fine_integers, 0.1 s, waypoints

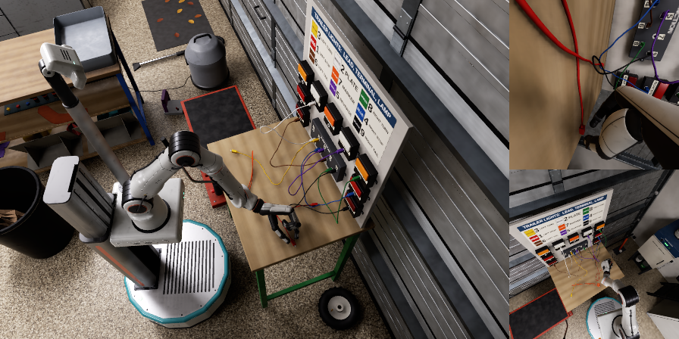R 662 -107 36, 35 -79 -50, 92 40 0, 8, tips 21 45 177, 22 87 179, 9 62 106, -14 57 94, -30 55 85. Base. Camera 557 -707 1564, -2 53 -85, 100 -5 -5
66221,-10741,3577,11870,18176,-6870,817,2093,4511,17676,2203,8736,17855,881,6180,10554,-1390,5695,9353,-2993,5537,8460,0,0,0

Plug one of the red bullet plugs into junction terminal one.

66296,-10870,2147,11918,18138,-6916,823,2106,4400,17675,2183,8741,17855,876,6190,10515,-1461,5671,9287,-3022,5528,8404,-10,54,-2
